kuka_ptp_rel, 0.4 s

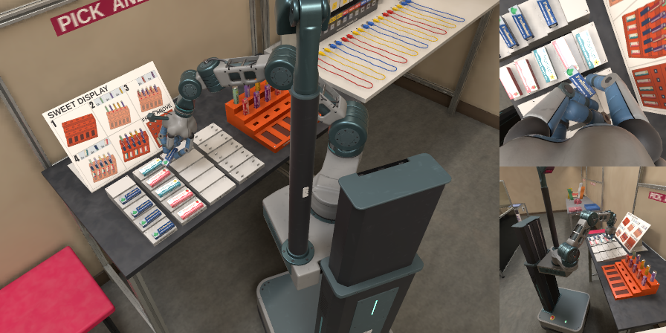R joints 38 -96 39 72 -17 47 115, 423 412 958, 1 39 -92, 74 -62 -25, 0, tips 0 23 127, 21 0 162, 0 -18 94, -16 0 159. Torso joints 575. Base. Camera -615 425 1875, 68 -18 -71, -31 -95 -6

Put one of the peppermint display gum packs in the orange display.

PTP_REL {A1 13.00, A2 -8.31, A3 -6.27, A4 8.37, A5 7.71, A6 0.48, A7 -23.14}
GRIP(0.2)
